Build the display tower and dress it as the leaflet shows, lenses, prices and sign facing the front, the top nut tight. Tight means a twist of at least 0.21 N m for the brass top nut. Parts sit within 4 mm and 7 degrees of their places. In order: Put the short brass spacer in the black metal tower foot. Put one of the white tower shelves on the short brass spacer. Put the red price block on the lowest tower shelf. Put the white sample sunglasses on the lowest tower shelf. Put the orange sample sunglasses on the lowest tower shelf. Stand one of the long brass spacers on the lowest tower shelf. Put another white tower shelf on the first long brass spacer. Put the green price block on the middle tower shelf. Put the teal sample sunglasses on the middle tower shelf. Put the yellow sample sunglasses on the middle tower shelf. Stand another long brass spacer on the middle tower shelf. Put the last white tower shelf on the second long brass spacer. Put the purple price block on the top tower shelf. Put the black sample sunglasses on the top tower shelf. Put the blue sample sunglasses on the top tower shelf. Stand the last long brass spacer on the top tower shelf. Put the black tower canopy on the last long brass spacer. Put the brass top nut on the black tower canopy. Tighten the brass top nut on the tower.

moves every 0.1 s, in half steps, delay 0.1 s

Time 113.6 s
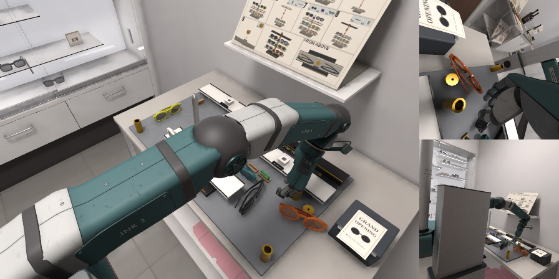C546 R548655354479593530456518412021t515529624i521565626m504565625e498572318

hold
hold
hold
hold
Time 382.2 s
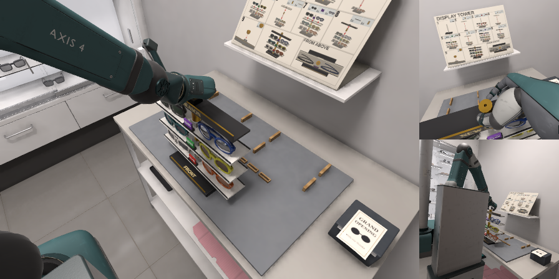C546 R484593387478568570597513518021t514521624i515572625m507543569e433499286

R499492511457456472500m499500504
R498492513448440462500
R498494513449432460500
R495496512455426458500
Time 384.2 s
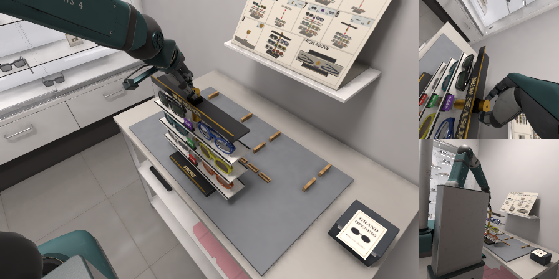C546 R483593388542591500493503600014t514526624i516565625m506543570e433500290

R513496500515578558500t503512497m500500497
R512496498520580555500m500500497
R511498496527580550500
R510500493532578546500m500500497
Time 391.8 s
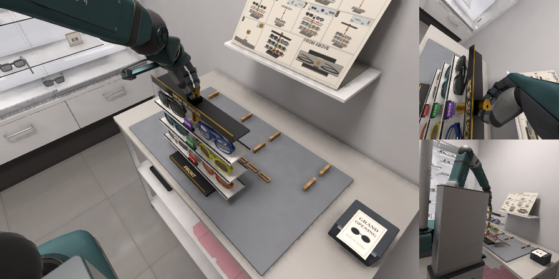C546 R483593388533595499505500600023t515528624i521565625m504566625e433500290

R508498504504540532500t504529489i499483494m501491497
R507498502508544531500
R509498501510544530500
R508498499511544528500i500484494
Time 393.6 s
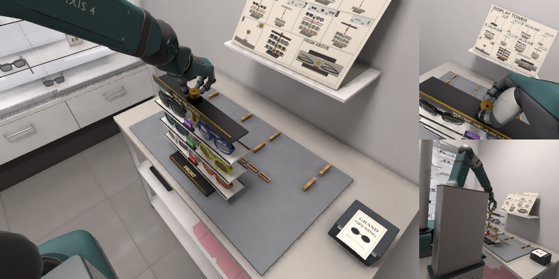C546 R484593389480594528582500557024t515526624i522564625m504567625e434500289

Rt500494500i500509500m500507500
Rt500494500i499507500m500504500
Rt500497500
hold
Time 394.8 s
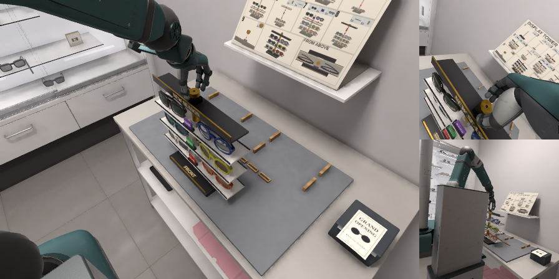C546 R484593389498600502552500586039t515520624i521573625m504573625e435501292

R489502499488438456500
R489502499492442454500i500497500m500496500
R493502498496460468500t500503500i500497500m500496500
R496500499500482485500t500503500i500497500m500496500
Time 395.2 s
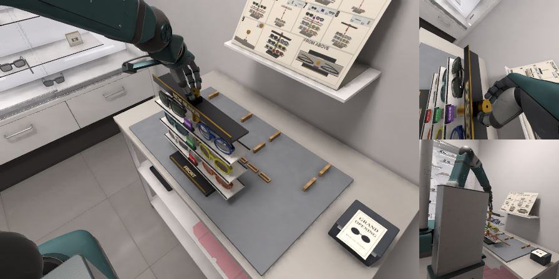C546 R483593389530595498508500600031t515524624i521570625m504569625e434500291

R498500501501494496500t500498500m500496500
Ri500497500m500496500
Rm500496500
R500500500500506506500i500497500m500501500
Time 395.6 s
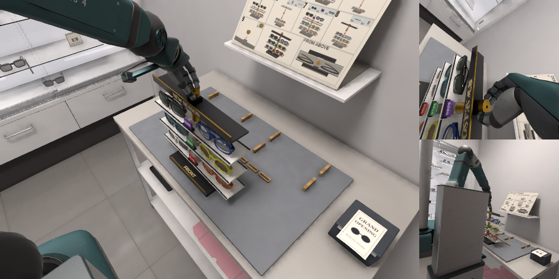C546 R483593388537593501500500600028t515523624i521567625m504565625e433500290

R504500501500522519500i500497500
R507498502502536531500i500497501
R507498502505542534500t501506499i500498499m500497499
R506498500508544531500t502518496i499491497m500493498
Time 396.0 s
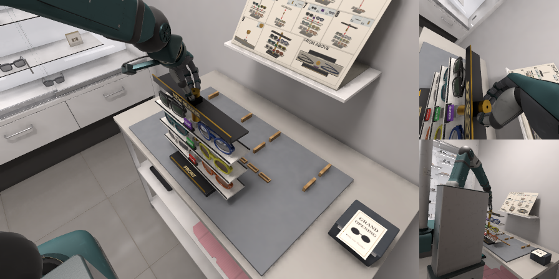C546 R483593389525597496514500599028t515522624i521565625m504566625e434500292

R508498498509542529500t503528492i499485494m500490497
R508498498510542526500t502521494i499488496m500491497
R508498498515542527500t503521494i499487496m500490497
R507498496516542524500t503524492i499486495m500489496
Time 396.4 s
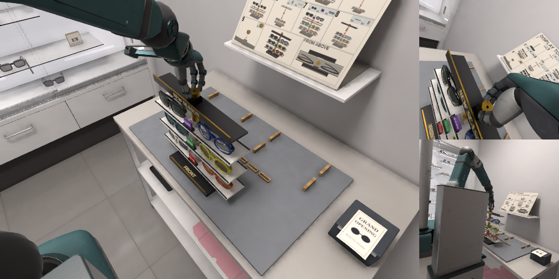C546 R483593389502600499545500589023t514526624i521563624m504566625e435501292

R506500494516542524500t504527490i499485494m501488496
R506500494518542524500
R506500492522542522500
R506500492523538520500
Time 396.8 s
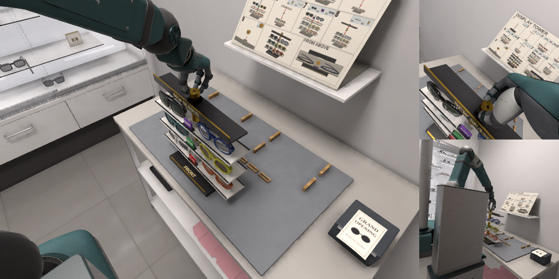C546 R483593389485598514570500571022t514527624i521562624m504566625e435500291

R504500492516524512500
R504498494506510504500
hold
hold
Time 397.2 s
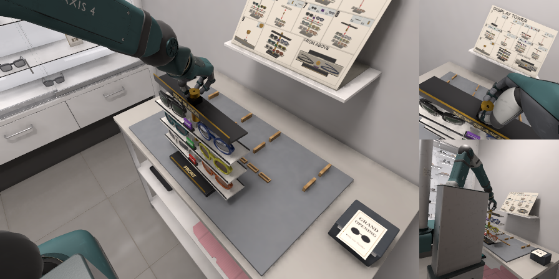C546 R483593389480594529582500557022t513527623i521562624m505566625e434500289

Rt504520494i499489496m500490496
Rt501507499i500496499m500497499
Rt500499500i500501500m500501500
Rt500497500i500503500m500503500
R501500497t500496500i500505500m500505500
Rt501494500i499508500m500507500
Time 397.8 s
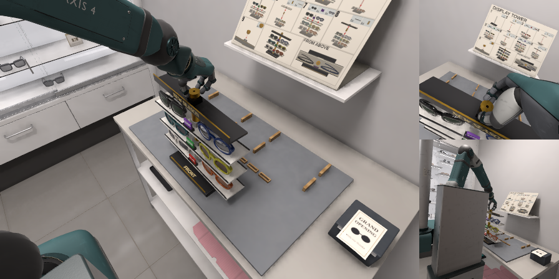C546 R484593389480594528582500557027t513524624i522565625m505568625e434500289

Rt501496500i499508500m500505500
Ri500505500m500502500
Rt501500501
R500498500497498499500
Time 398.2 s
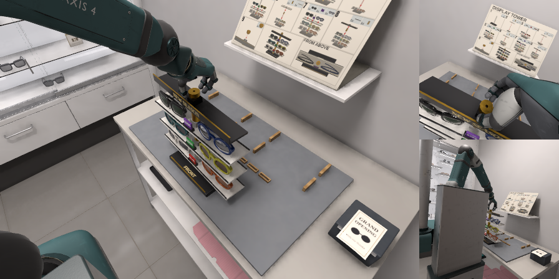C546 R484593388480594528582500557039t514520624i521574625m505574625e434500289

R500498500494492496500
R497500503485474486500
R496500506476458476500
R496500508473446469500
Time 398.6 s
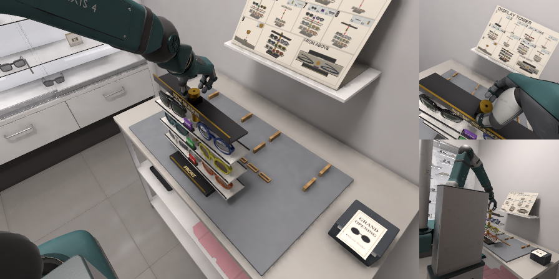C546 R484593388483596521577500564039t515520625i521574625m505574625e434500290

R494500506474442466500
R490500503478440465500
R490500503481440462500t500507500i500496501m499495500
R490502501487440458500
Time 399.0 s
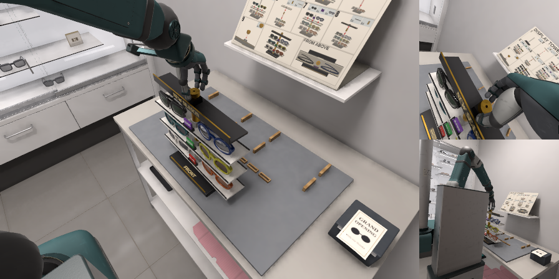C546 R483593389503600499544499590038t515520625i521574625m505574625e435501292

R489502499491444459500i500496500m500495500
R493502498495462470500t500501500i500493500m500495500
R497500499500482485500m500495500
R498500501501494496500i500494500m500495500
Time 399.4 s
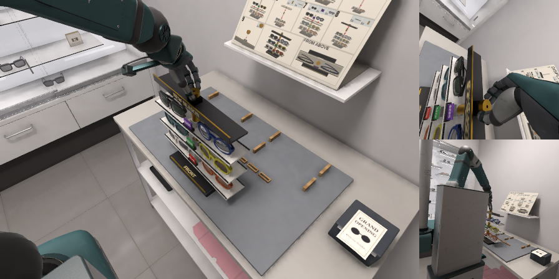C546 R483593388531595498507500600028t515525625i521568626m504568626e434500291

Rt501509498i500496499m500498499
R500500500t502522494i499490497m500496498
R502500499500506506500t503532489i499483494m501492496
R504498501502524518500t503533488i499482493m501490496
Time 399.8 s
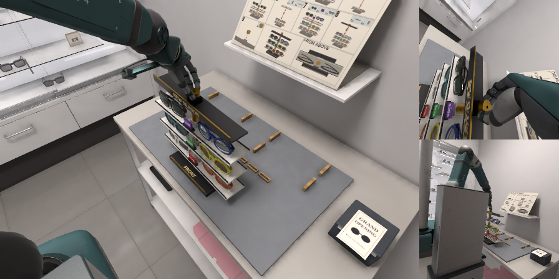C546 R483593388533594499504500600024t515526625i521565626m504566626e433500291

R508498504506540532500t504533487i499480492m501488495
R509498503507548535500
R509496501509548533500t507533487i498483494
R508496499512546530500
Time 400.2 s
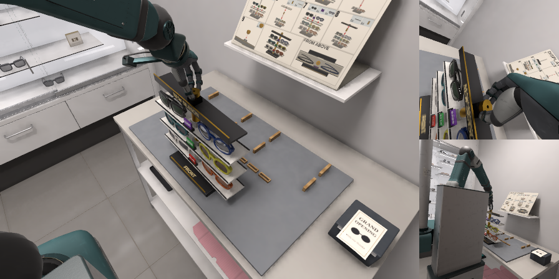C546 R483593389514599496529500596022t511527624i523563625m504566625e435501292

R510496499516548529500t511533487
R510498497517548528500
R510498497521546527500t513533487i498482493
R507498496523546526500
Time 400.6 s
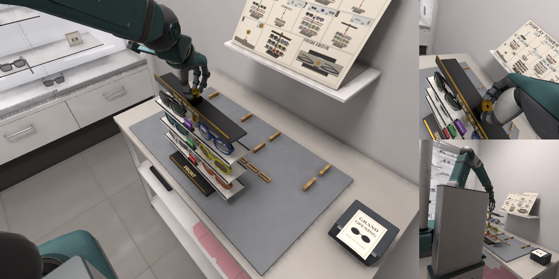C546 R483593388492600506559500581021t508528624i522564625m504565625e435501292

R505498496524542524500t515533487
R506498498517528513500
Rt517533487
R503498501
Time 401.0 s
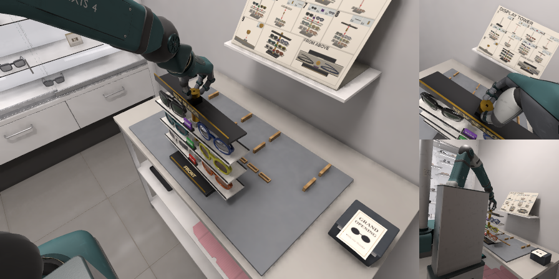C546 R484593388481595524579500561021t508528624i523564625m505565625e434500289

hold
Rt514525492i498485495m500491497
Rt504509498i499495498m500497499
Rt499499500i500501500m500501500
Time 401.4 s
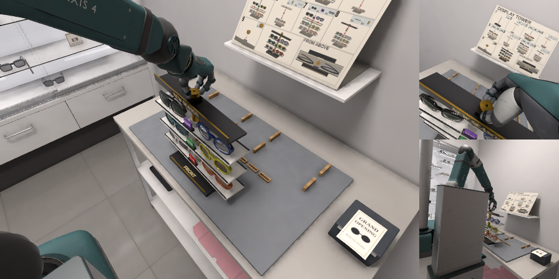C546 R484593388481595525579500561021t509528624i523564625m504565625e434500289

R501500502499498498500t499497500i500503500m500503500
R499500503494492496500t500496500i500505500m500505500
R497500505482470483500t505492500i499509500m500510500
R496500508471444469500t506493500i499507500m500506500
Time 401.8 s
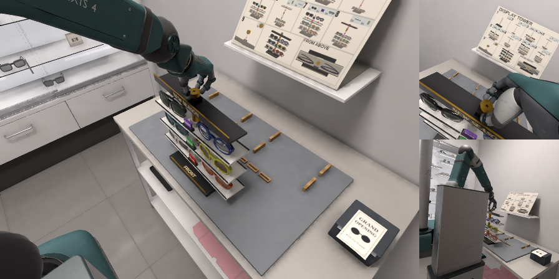C546 R483593388482596523578500563028t508525624i523567625m504568625e434500290

R492500507470430459500t506497500i499504500m500502500
R489500504475424454500t504507500i499495500m500495500
R487500500479424448500t502507500i499495500
R489502499485428448500i499495500m500495500
